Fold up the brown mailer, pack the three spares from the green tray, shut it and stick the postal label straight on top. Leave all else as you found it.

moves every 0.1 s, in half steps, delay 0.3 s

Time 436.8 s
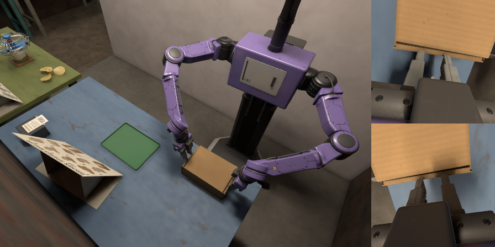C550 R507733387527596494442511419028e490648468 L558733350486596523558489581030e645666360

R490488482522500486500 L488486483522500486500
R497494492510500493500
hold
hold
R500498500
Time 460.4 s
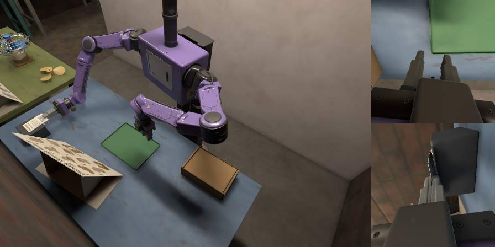C550 R302733451436500423500600500000e370666533 L457714404500600500433500574030e526639360

R555424567
R563436575
R567448579
R570456582
R567460579
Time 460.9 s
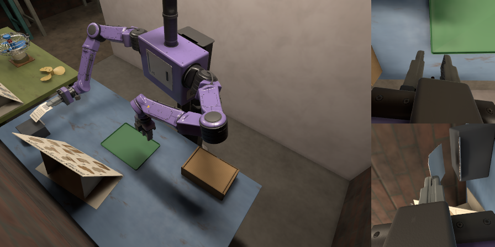C550 R313718464435501424501600501000e377657557 L457714404500600500433500574030e526639360

R547474556
hold
hold
hold
R498500499
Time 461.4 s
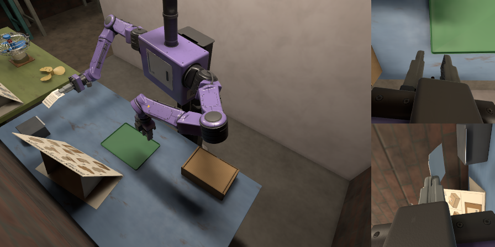C550 R325710479435500424500600500000e394658578 L458714404499600500433500574030e526639360

hold
hold
hold
B500500494
B500500483
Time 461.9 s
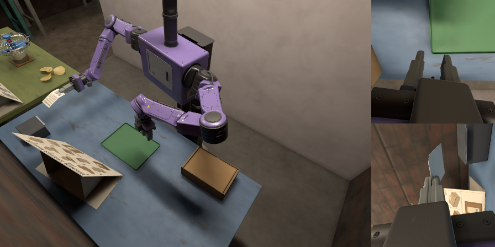C550 R325710479436500423500600500000e394658578 L457714404500600500433500574030e526639360

B500500469
R500500504 B500500457
B500500447
R500500504 L497500501 B500500437
B500500430
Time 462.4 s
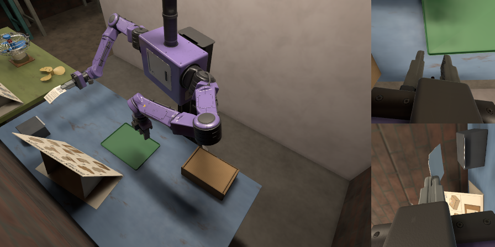C550 R325710491430500429500600500000e401658585 L451714407499600500439500579030e516639358

R501500503 L499500502 B500500424
B500500421
B500500419
B500500420
R500500500500502500500 B500500423
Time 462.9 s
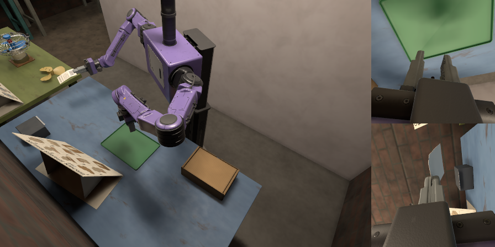C550 R331710535414500449500600500000e429659606 L432714421500600500461500592030e482639357

B500500428
B500500435
B500500444
R499498497 B500500455
B500500466
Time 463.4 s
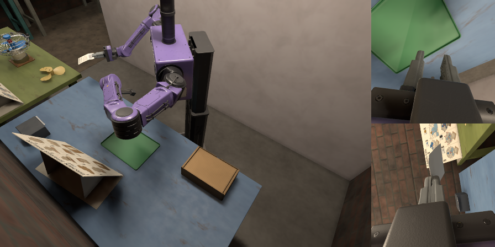C550 R350710577403500474500600500000e463659619 L416714441500600500487500599030e447639365

B500500478
R500500496
R498500495500498500500 L502500496 B495500499
B487500501
R503498499 B477500500
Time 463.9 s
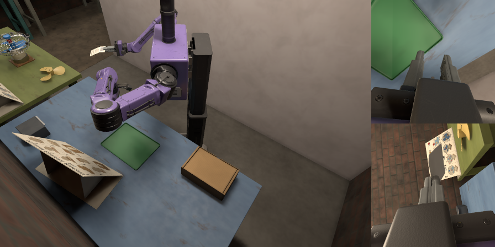C550 R360710593401500485500600500000e477659622 L411714450500600500498500600030e434639371

B469500500
B460500501
B452500501
B444500500
B439500500
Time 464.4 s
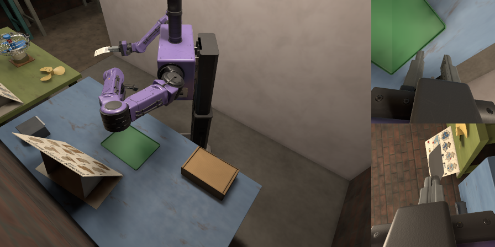C550 R372710592401500484500600500000e490658622 L424714450500600500498500600030e447639371

B434500500
L502498501 B431500500
B428500500
B427500500
B427500500
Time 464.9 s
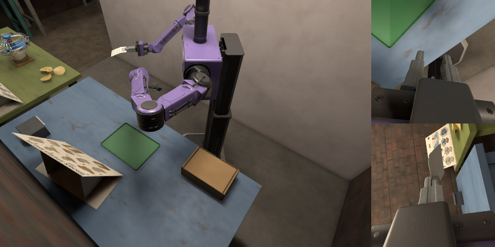C550 R405710593401500484500600500000e522658623 L456714450500600500498500600030e479639372

B429500500
B432500500
B436500500
B442500500
B448500500
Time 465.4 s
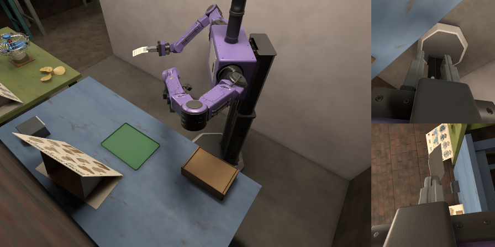C550 R442710594401500484500600500000e559658624 L494714451499600500498500600030e516639373

B456500500
B464500500
B473500500
B481500500
hold
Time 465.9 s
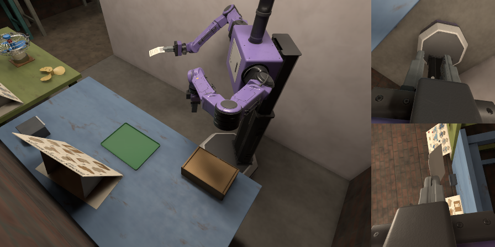C550 R468710594401500484500600500000e584658625 L520714452499600500498500600030e542639373

B498500504
B501500514
B500500526
R499498497 B500500538
L503500497 B500500548
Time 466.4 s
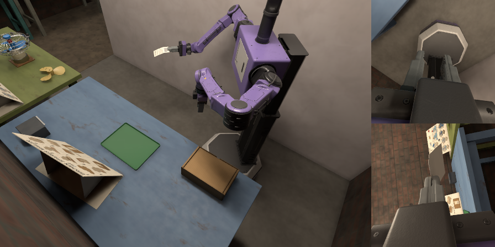C550 R471710593402500483500600500000e588658624 L524714451500600500496500600030e549639372

R500498496 L503500497 B500500558
B500500566
B500500572
L501500498 B500500577
R501498498 B500500580
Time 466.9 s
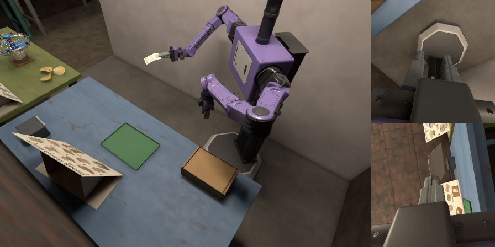C550 R455710566406500465500600500000e563658618 L533714436500600500478500598030e571639364

B500500583
B500500582
B500500580
B500500576
B500500571
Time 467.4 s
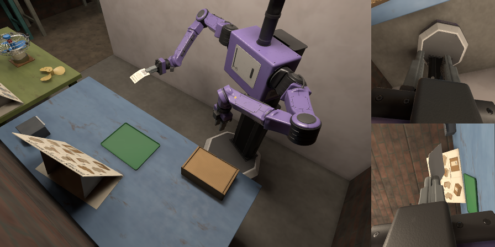C550 R440710518420500440500600500000e529658600 L552714417500600500451500587030e609639358

B500500564
B500500556
B500500546
R501500503 B500500535
R500500504 B500500523
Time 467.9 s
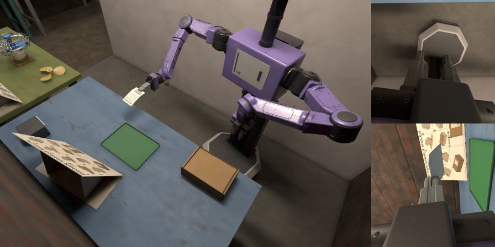C550 R438710476437500422500600500000e504658577 L572714405499600500431500573030e642639363

L497498501 B500500512
R498500505
L497500501
R499500502
hold
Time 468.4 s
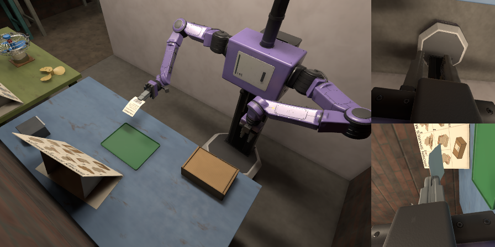C550 R440710464444500417500600500000e498658570 L579714403499600500426500567030e651639366

hold
R535502472 L475500482500520500470
R569506446501500498500 L449500463500540500500
R596510425 L428500450500554500500
R597510421503502499500 L425500446500558500500e450514495
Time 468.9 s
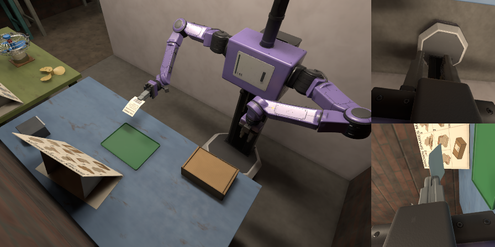C550 R441710463443500418500600500000e498658569 L578714402500600500428500569019e650639366

R600510420503502499500 L426500449500558500500e450520495
R599508422503500499500 L428498450500558500500e449522497
R601508423503500499500 L428498450499558502500
R599510422503500499500 L427500447499558502500
R599510422 L426500449499558502500
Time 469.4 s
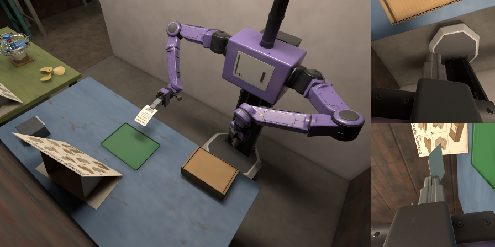C550 R462712446443502418501600501000e487657554 L561714391500600500465500594000e638642365

R599508422503500497500e474526378 L426500449500558500500e446520504
R599508422e487534380 L426498449499558502500e441526508
R599508422 L426498449499556502500e442526511
R599508422503500499500 L426498449499556502500e436526515
R599508422 L427500447499558502500e434524519
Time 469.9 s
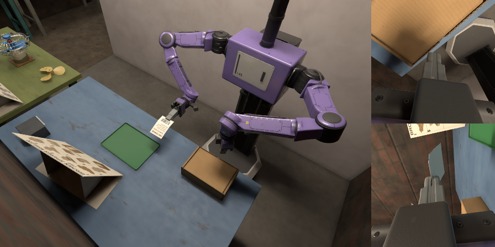C550 R485714427443504418502600503000e479661527 L544714380501600501510499600000e626646366

R601508423503500499500 L427500447497558501500e433526522
R601508423 L432500452497554501500
R601506423501500498500 L453498468497538501500
R599508422502500496500 L479500484
R598508424e563542405
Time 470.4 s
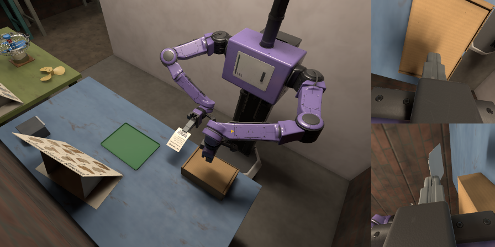C550 R507716409442506419503600505000e483670499 L527714369501600501552499586000e611652371

R601506423503500499500e570542413
R600508425503500499500
R594506428503500499500
R564506452
R530502476
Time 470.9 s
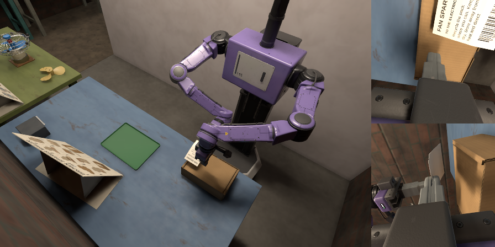C550 R530718391442508419504600506000e498679477 L525714367500600500559500581000e608653372

hold
L497500501
hold
hold
hold
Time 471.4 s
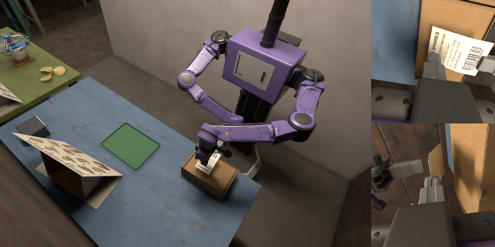C550 R538719385442508419505600507000e505681471 L525714367500600500559500581000e608653372

hold
hold
L502498501
hold
hold
